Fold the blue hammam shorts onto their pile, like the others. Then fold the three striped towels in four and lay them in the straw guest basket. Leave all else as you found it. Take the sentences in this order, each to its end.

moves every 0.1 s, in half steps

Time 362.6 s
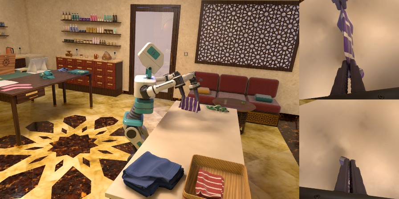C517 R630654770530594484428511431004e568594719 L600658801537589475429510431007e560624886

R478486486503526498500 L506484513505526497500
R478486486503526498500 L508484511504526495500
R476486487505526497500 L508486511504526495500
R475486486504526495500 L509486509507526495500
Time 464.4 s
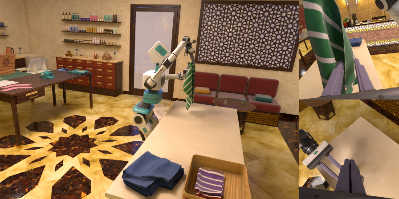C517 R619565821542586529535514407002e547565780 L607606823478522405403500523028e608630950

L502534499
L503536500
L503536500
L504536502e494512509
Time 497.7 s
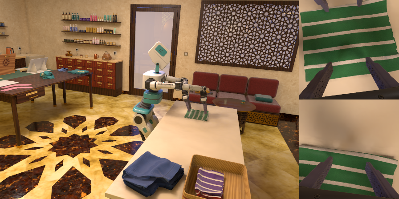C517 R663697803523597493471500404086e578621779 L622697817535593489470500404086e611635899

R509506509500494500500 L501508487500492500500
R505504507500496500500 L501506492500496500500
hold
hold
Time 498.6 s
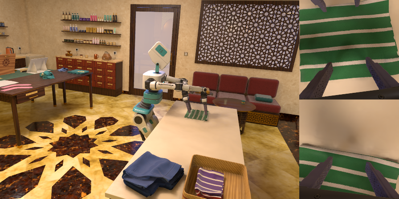C517 R665700804524597494473500404086e579623781 L622700815536593490473500404086e610636896

R502524499 L504522499
R502526499 L504524499
R503526500 L504522499
R503522500 L503520500
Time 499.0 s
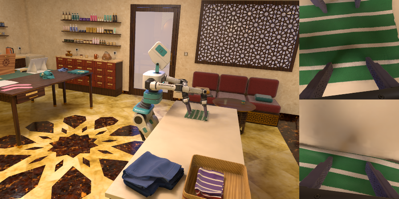C517 R665705804523597494473500404086e579627782 L623705815536593490473500404086e610639896

R502516499 L503514500
R502508499 L502508499
hold
hold
hold
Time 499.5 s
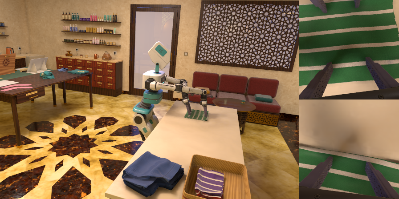C517 R665706804524597493473500404086e580627783 L623705815536593490473500404086e610640896

R499508498501500502497 L503506500500500500497
R499508498501500502496
R502508499500500500508
L502506499500500500508
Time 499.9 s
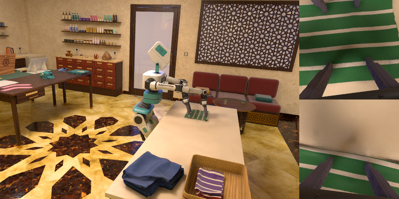C517 R665706804524597493473500404082e580628783 L623705815536593490473500404084e610640896

R499506498500500500497
L501506502500500500497
hold
hold
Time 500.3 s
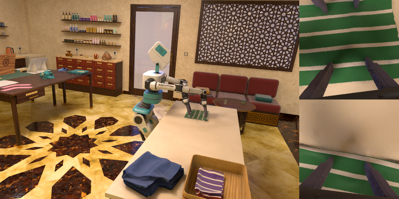C517 R665706804524597493473500404080e580627783 L623705815537593490473500404081e610640896

R499508498501500502497
L500506500501498502497
R500508500501500502497
L500506500500500500497
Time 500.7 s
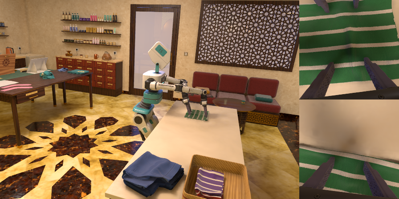C517 R665706803523597494473500404075e580628783 L623705815536593490474500404075e609640896

R500506500500500500497
L501506502501500502497
R500508500500500500497
L501506502500500500497
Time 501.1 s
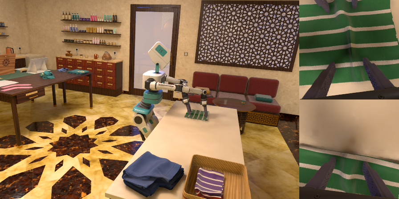C517 R665706804524597493473500404069e580627783 L623705815536593490473500404069e609640896

R500506500501500502497 L501506502500500500500
L501506502501500502497
R499508498500500500497
L500506500500500500497
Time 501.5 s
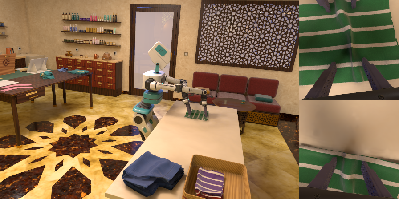C517 R665706804524597493474500404064e580628783 L623705815536593490473500404064e610640896

R499506498500500500497
L500506500500500500497
R500508500501500502497
L501506502501500502497
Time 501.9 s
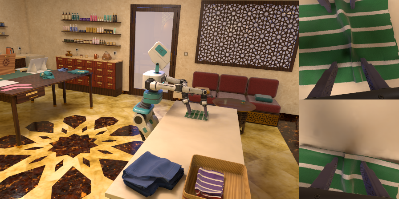C517 R665706803524597494474500404058e580628783 L623705815537592490473500404058e610640896

R500508500501500502497
L500506500501500502497
R500506500500500500497
L501506502500500500497
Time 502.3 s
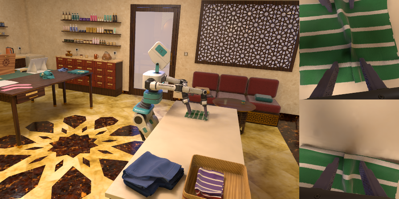C517 R665706804524597493474500404053e580628784 L623705815536593490473500404053e609640896

R500508500500500500497 Le501496502
L501506502501500502497
R499506498501500502497
L500506500500500500497
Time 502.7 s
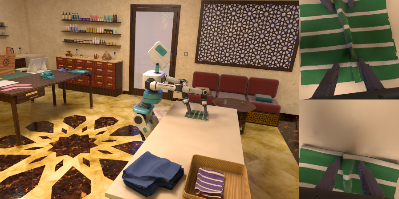C517 R665706803523597494474500403047e580628784 L623705815536593490473500404047e610639896

R499508498500500500497
L500506500500500500497
R500506500500500500497
L501506502501500502497
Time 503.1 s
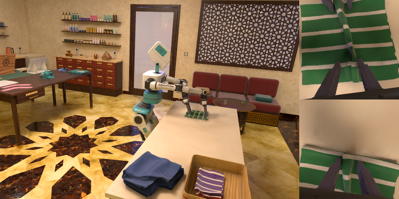C517 R665706803524597493474500403041e580627783 L623705815537592490473500404042e610639896

R500508500501500502497
L501506502500498500497
R497506500500500500497
L500506500501500502497
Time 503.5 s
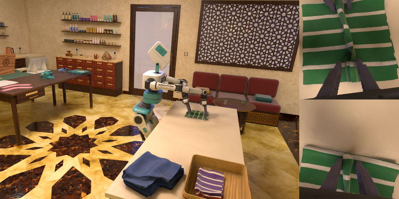C517 R665706804524597494474500403036e580627783 L623705815537592490474500404036e610639896

R499508498501502502497
L500506500500500500497
R500508500500500500497
L500506500500500500497
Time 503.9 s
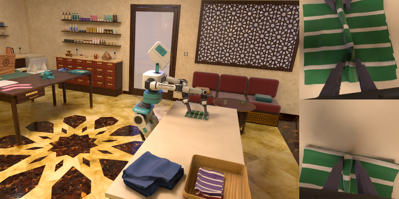C517 R665706803524597494473500404030e580627783 L623705815537592490473500404031e610639896

R500508500500500500497
L500506500500500503497
R500508500501500502497
L501506502501500502497
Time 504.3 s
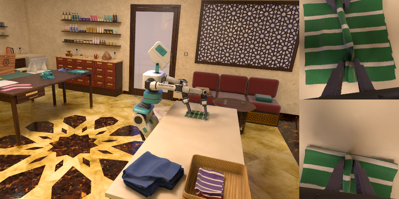C517 R665706803524597494473500404025e580628783 L623705815536593490473500404025e610639896

R498508501500500500497
L500506500500500500497
R500508500501500502497
L500506500500500500497
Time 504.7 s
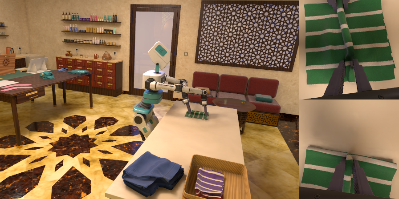C517 R665706803524597494473500404019e580628783 L623705815536593490473500404023e610639896

R500508500500500500497
R500508500500500500500 L501506502501500502497
R499508498501500502497
L500506500500500500497
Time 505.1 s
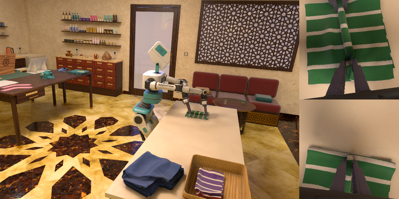C517 R665706803524597494474500404014e580628783 L624705815536593490473500404018e610639896

R499508498500500500497 L500506500500500500500
L500506500501500502497
hold
hold
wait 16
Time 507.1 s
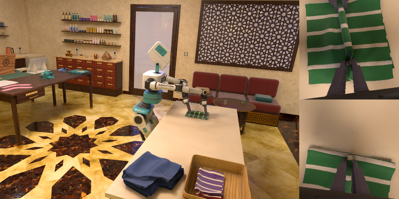C517 R665706803524597494474500404013e580627783 L624705815536593490473500404015e610639896

R498508501500500503494 L500506500500500500493
R498508501500500503494 L500506500500500500493
R500508500500500500494 L498506501498500501493
R499506498500500500494
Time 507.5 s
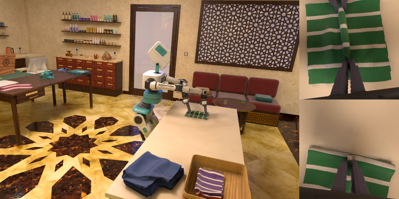C517 R665706804524597494474500404011e580628783 L623705815537593490473500404007e610639896

R499508498500500500495 L501506502501500502500
R499508498500500500495
hold
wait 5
R500506500
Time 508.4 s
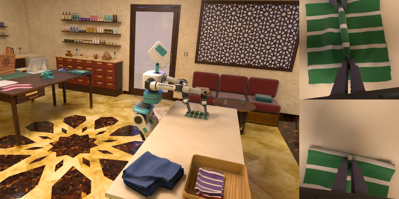C517 R665706804524597494474500404010e580627783 L623705815536593490473500404007e610639896

R499504498 L500504503
R497500500 L500500503
R497496500 L498496501
R497490500 L498490501
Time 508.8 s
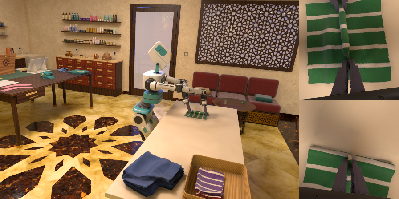C517 R665705804524597494474500404010e579627782 L623705815536593490473500404006e610639896

R497480500 L497478500
R497470502 L496470501
R495460503 L494460502500500500495
R494456502 L494456502
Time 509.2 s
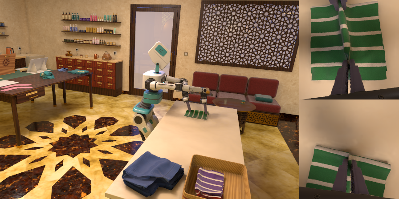C517 R664701804524597494474500403009e579623781 L622700815536593490473500404006e610636896

R494460499 L494460502
R496472501501500502500 L496474501e502480499
R498486501 L500486500
L500496500
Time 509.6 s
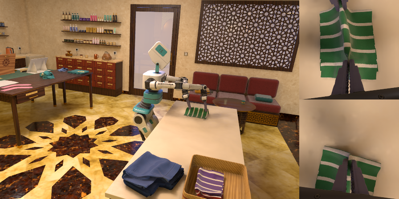C517 R663693804523597494474500404009e578620780 L622692815536593490473500404005e611632896

hold
hold
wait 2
R500496500 L500496500
R498490501 L498490501
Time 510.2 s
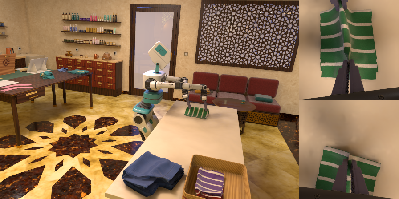C517 R663693804523597494474500404009e578620780 L622692815536593490474500404005e611632896

R497480500500502500500 L500482503500502500500
R497472500500504500500 L500474503500504500500
R497462500499506498500 L499464506499506498500
R496454498499506498500 L499456508499506498500
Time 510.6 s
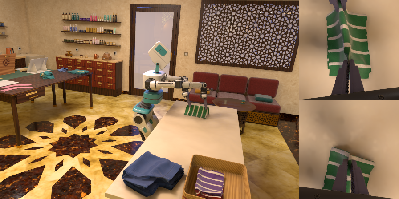C517 R663687804524597493471500404009e578616779 L621686816536593489471500404005e611630897

R495448496500508500500e493466500 L498450511500508500500
R493446497500510500500 L499448513502510499500
R492448499499512498500 L497452517500512497500
R489454498499514498500 L498458518500514497500
